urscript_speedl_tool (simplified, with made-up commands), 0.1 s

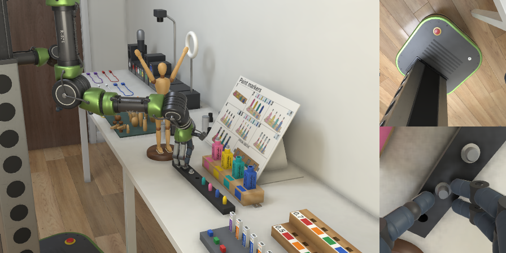R -13 660 1455, 0 100 0, -44 0 -90, 17, tips 0 -17 145, 12 17 147, -12 16 147. L -481 595 1846, 0 100 0, 95 0 -30, 126, tips 0 75 145, 12 -74 147, -12 -74 147. Base. Camera 697, 0 34 94, 100 -1 0

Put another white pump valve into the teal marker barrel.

right: speedl(in_tool([0.002, -0.002, -0.005, 0.00, 0.00, 0.00]), a=5)
right: rq_move(226)
right: set_thumb([0.000, 0.022, -0.001])
right: set_index([0.000, -0.023, -0.003])
right: set_middle([0.000, -0.023, -0.003])
left: speedl(in_tool([0.000, 0.000, 0.000, 0.00, 0.00, 0.00]), a=5)
left: rq_move(0)
left: set_thumb([0.000, 0.000, 0.000])
left: set_index([0.000, 0.000, 0.000])
left: set_middle([0.000, 0.000, 0.000])
set_base([0.000, 0.000, 0.00])
